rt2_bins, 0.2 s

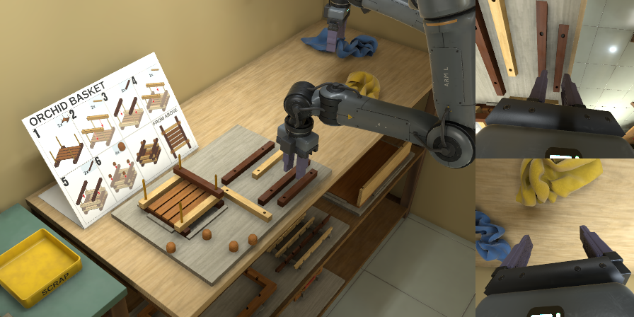R 335 -375 174, 0 0 -100, 0 100 0, 94. L 270 191 86, 0 1 -100, -93 36 0, 30. Base. Camera -20 1189 958, 32 -71 -63, -91 -41 0

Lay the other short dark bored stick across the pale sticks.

0 128 128 128 128 128 128 0 121 125 116 127 127 143 174 128 128 128
